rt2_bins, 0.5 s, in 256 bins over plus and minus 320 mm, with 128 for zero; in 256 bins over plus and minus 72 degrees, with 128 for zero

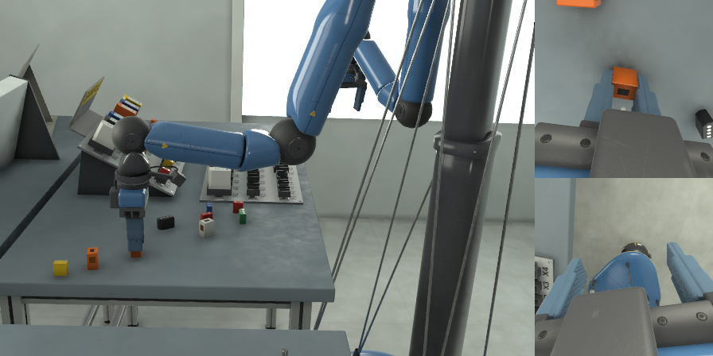R 364 -384 143, 17 -10 -98, -57 -82 -2, 94. L 383 521 25, 0 0 -100, 61 -79 0, 26. Base. Camera -440 1363 588, 49 -80 -34, -85 -53 4

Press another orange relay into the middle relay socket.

0 128 128 128 128 128 128 0 121 108 143 128 128 141 255 128 128 128
